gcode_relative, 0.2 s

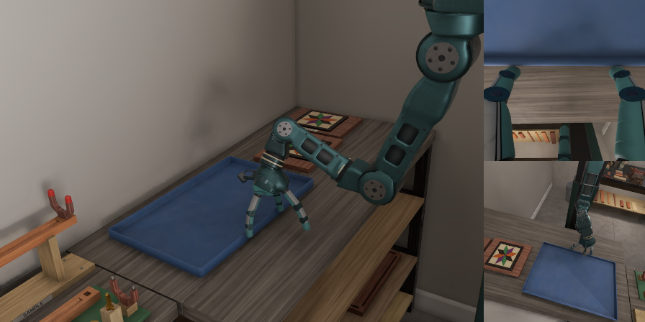R 439 79 41, -19 0 -98, -51 -85 9, 148, tips 0 -85 152, 75 43 152, -73 42 152. Base. Camera -191 1090 791, 53 -73 -43, -82 -57 -5

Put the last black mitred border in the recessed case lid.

G91 G1 X-0.4 Y-0.5 Z12.5
M100 (index) -0.8 -1.2 -0.1
